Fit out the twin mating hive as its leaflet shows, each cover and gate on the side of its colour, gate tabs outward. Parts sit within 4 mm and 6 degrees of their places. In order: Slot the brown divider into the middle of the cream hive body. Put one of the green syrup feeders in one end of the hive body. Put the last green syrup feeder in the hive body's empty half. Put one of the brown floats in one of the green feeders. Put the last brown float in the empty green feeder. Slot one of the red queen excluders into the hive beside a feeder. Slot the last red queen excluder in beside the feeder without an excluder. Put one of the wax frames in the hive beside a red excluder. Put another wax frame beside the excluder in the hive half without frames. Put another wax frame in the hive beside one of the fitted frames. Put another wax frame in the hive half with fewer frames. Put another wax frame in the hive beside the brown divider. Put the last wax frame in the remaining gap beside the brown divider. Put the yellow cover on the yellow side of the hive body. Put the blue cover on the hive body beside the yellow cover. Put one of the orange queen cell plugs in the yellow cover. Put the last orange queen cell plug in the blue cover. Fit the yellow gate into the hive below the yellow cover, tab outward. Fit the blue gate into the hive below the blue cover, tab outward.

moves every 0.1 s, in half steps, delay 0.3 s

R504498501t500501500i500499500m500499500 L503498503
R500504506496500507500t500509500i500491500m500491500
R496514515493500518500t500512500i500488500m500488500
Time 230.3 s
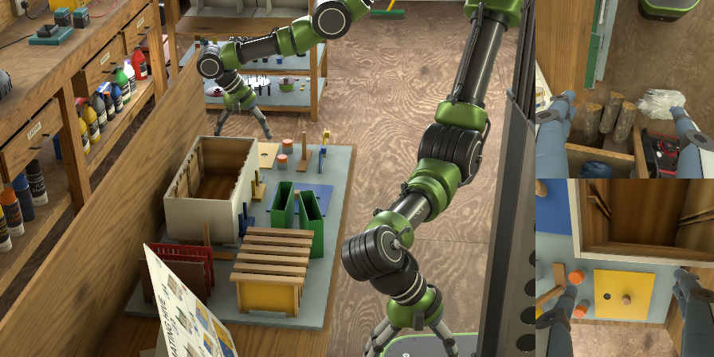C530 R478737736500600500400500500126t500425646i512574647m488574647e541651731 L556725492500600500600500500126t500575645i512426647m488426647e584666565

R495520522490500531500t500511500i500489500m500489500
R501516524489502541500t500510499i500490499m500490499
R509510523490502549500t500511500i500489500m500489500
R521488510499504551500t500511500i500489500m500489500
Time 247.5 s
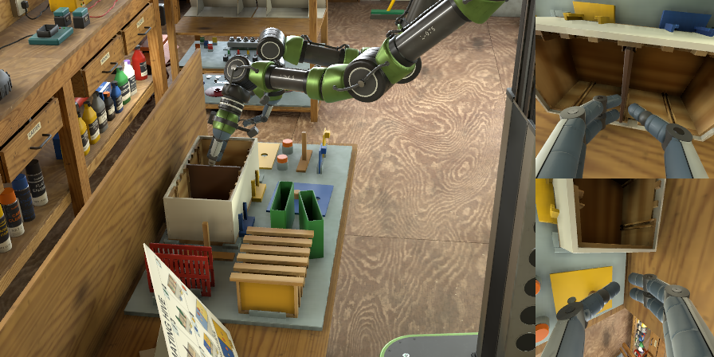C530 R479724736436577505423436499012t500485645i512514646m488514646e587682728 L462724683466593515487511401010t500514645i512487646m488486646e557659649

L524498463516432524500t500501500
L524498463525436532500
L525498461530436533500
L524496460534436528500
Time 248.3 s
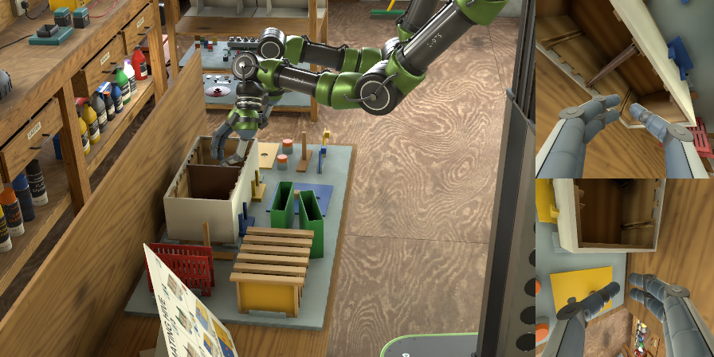C530 R479724736436577505423436499012t500485645i512514646m488514646e587682728 L468721671444583497558537427012t500515645i512486646m488486646e566668642

L521494457549440497500
L522494456551440493500
L523494454552442489500
L523494454553442487500
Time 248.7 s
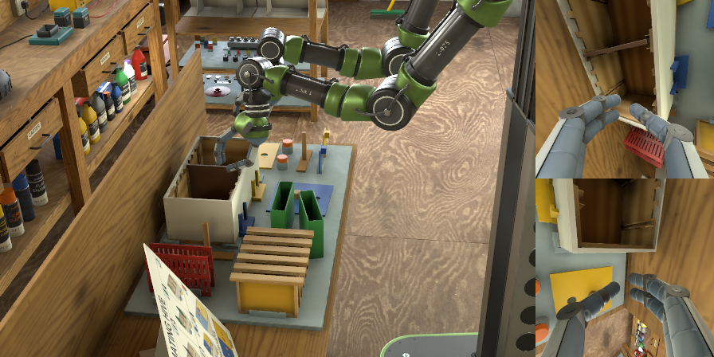C530 R479724737436577505423436499012t500485645i512514646m488514646e587682728 L472720663440580497577556468012t500515645i512486646m488486646e571673635

L522496456553444484500
L520496454552444481500
L520496454551444477500
L520494454550444475500
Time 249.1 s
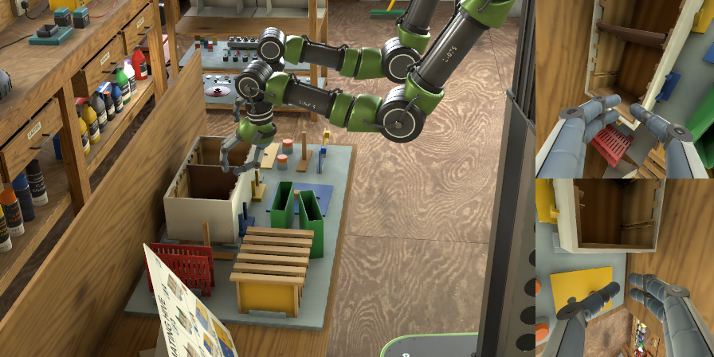C530 R479724736436577505423436499012t500485645i512514646m488514646e587682728 L476719656446584502583553515012t500515645i512486646m488486646e574676627

L522494456547442472500
L521494457544442469500
L519494459538442464500
L518496460534442460500
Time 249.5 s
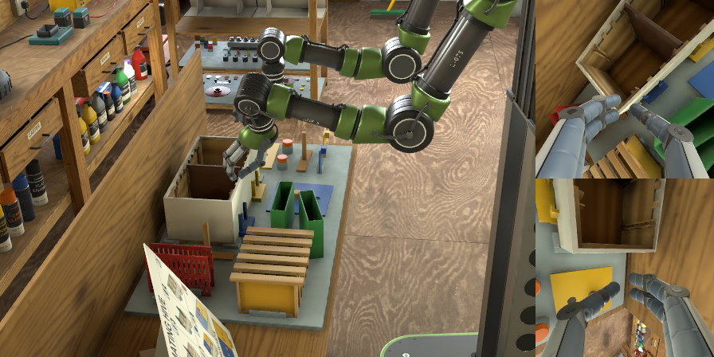C530 R479724736436577505423436499012t500485645i512514646m488514646e587682728 L479719648456589512576530557012t500515645i512486646m488486646e576678620

L517496462529440456500
L515496463525438455500
L515496463518438455500
L516494466513438454500
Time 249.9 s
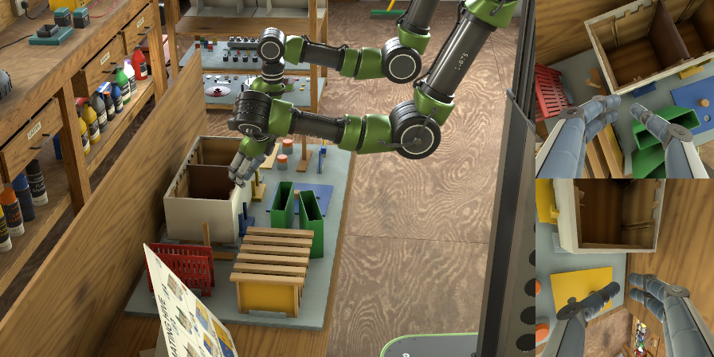C530 R479724736436577505423436499012t500485645i512514646m488514646e587682728 L483718641470593520553499585012t500515645i512486646m488486646e576678615

L517494465510436461500
L520496464507434470500
L524496463507428485500
L525496461507424501500
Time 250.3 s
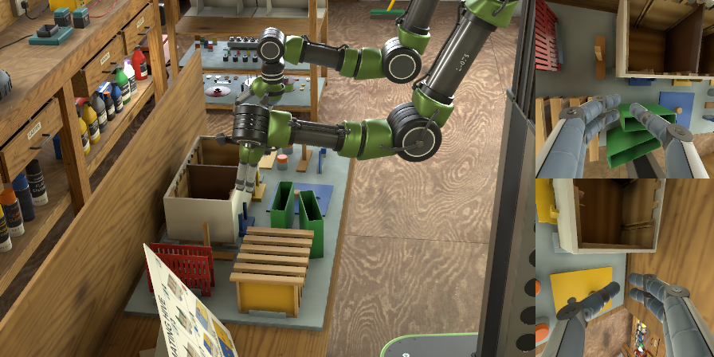C530 R479724736436577505423436499012t500485645i512514646m488514646e587682728 L486718635489597523513479597012t500515645i512486646m488486646e576678612

L526496460505422510500
L526496460502422513500
L526496460502422513500
L525496461501422514500
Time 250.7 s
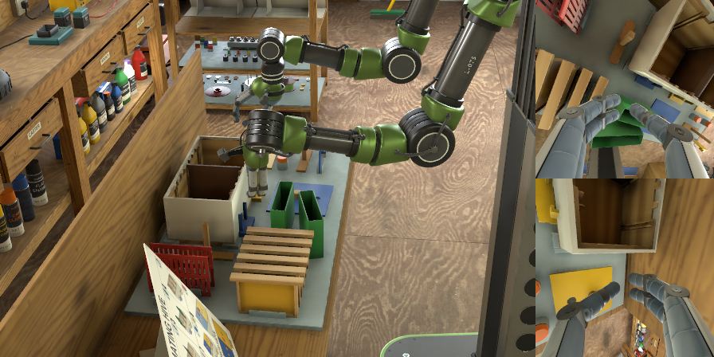C530 R479724736436577505423436499012t500485645i512514646m488514646e587682728 L489717628487597523469474591012t500515645i512486646m488486646e589683612

L524498463498422514500
L524498463497422513500
L524496463495422512500
L521496466494428510500
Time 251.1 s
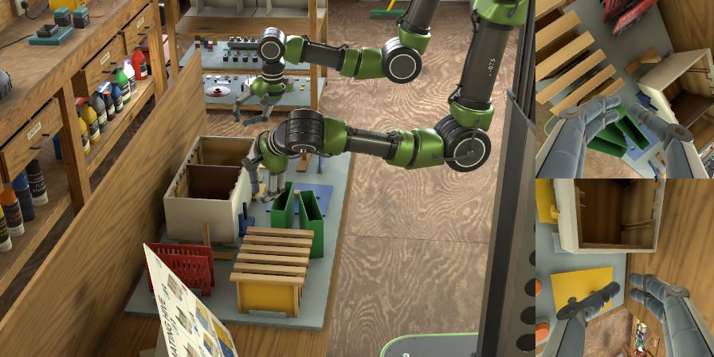C530 R479724736436577505423436499012t500485645i512514646m488514646e587682728 L493717620471595514432470566012t500515645i512486646m488486646e607686614

L515496479495452509500
hold
L503498497497492503500
hold
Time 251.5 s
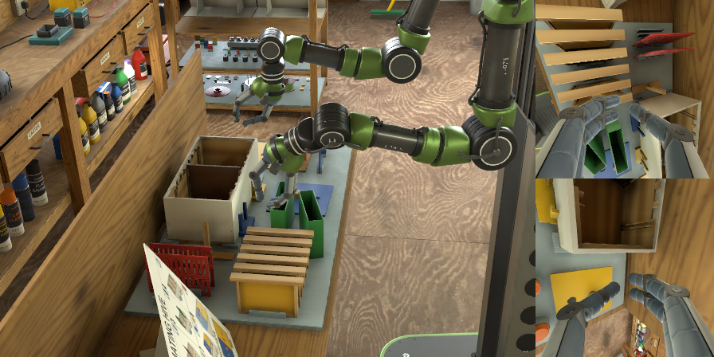C530 R479724736436577505423436499012t500485645i512514646m488514646e587682728 L497716614463593496411466530012t500515645i512486646m488486646e619686616

hold
hold
hold
hold
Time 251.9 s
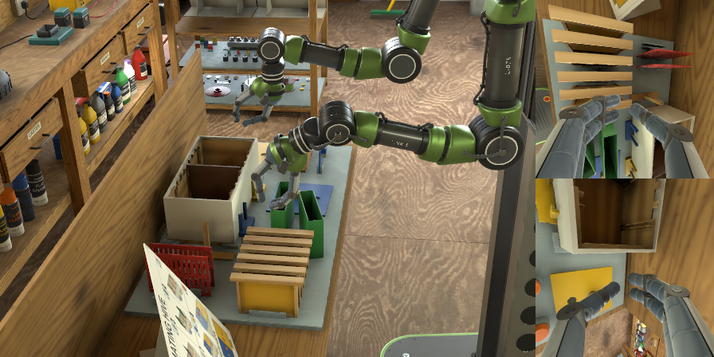C530 R479724736436577505423436499012t500485645i512514646m488514646e586682728 L497716613461592492410464525012t500515645i512486646m488486646e620686616

L503500503
hold
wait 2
L507498495499490502500
L508498491499480502500
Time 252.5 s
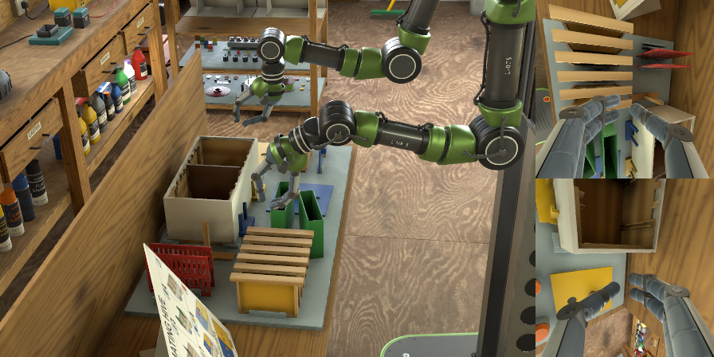C530 R479724736436577505423436499012t500485645i512514646m488514646e587682728 L497716613461592492410464525012t500515645i512486646m488486646e620686616

L508498491499480502500
hold
hold
L503498500499500502500
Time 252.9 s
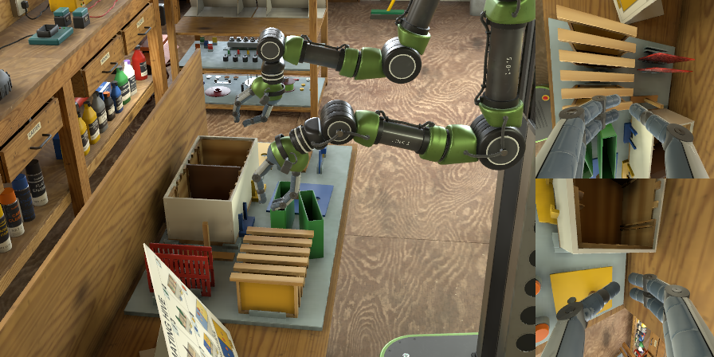C530 R479724736436577505423436499012t500485645i512514646m488514646e587682728 L498716612462592488408464517012t500515645i512486646m488486646e621686615

hold
hold
hold
hold
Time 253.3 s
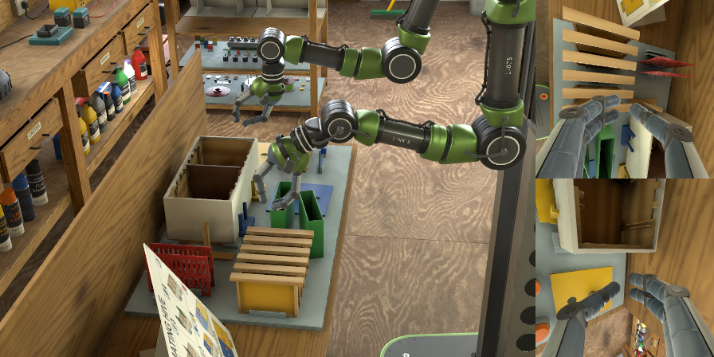C530 R479724736436577505423436499012t500485645i512514646m488514646e587682728 L498716612461591487408464516012t500515645i512486646m488486646e621686615

hold
R501498498
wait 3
B500499499
B501492495
B503480488
L500498506 B505465479
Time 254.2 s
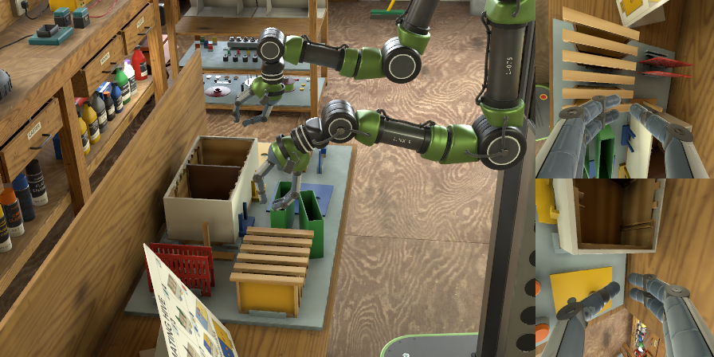C530 R479724736436577505423436499012t500485645i512514646m488514646e586682728 L498716612461591487408464517012t500515645i512486646m488486646e621686616

B506454472
B506446468
B506444467
B506447468
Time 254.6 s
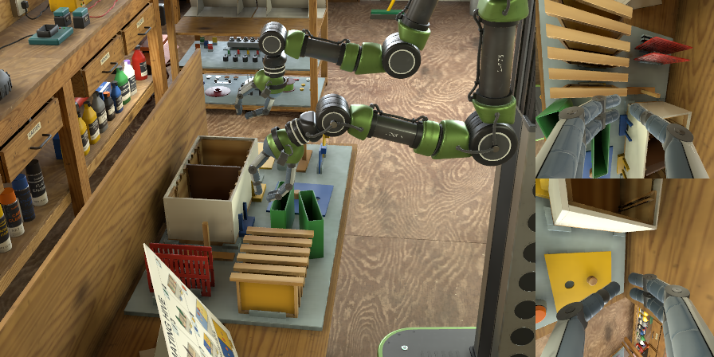C530 R481724757437577509423436503012t500485645i512514646m488514646e588682744 L493717631461591490409463521012t500515645i512486646m488486646e616686629

B506455472
B504466478
B502479487
hold
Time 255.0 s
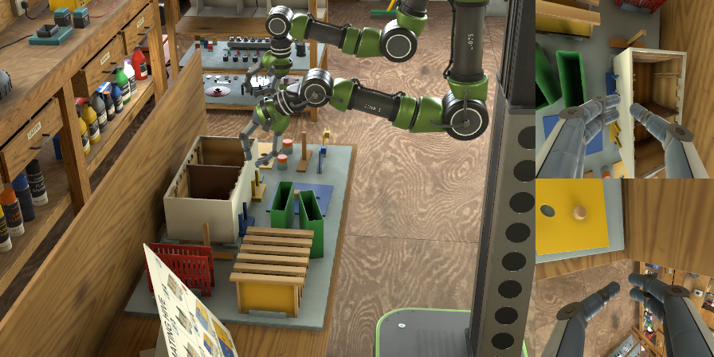C530 R488725796438577514424436511012t500485645i512514646m488514646e593682770 L488716670460591492412464530012t500515645i512486646m488486646e611686654

hold
hold
hold
hold
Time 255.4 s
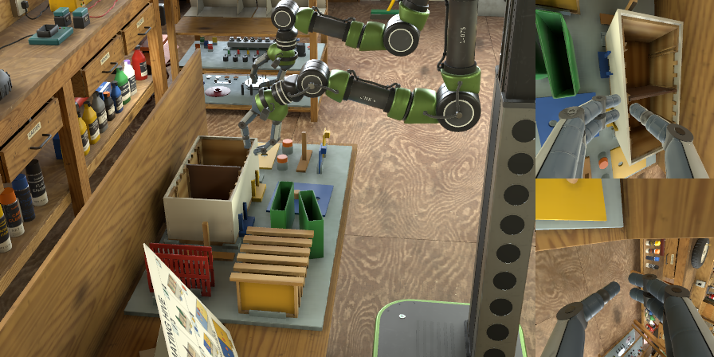C530 R490724803438577516424436512012t500485645i512514646m488514646e595682776 L488716677460591494413464532012t500515645i512486646m488486646e610686660

hold
hold
hold
hold
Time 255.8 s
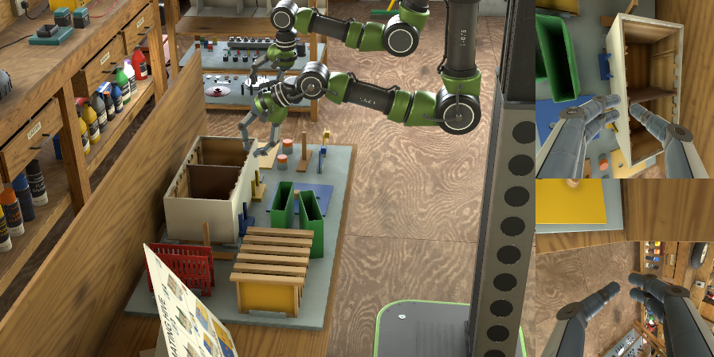C530 R490724803438577516424436512012t500485645i512514646m488514646e595682776 L487716677460591494413464532012t500515645i512486646m488486646e609686659

hold
hold
hold
R507498480498498499500 L508498488500500497500
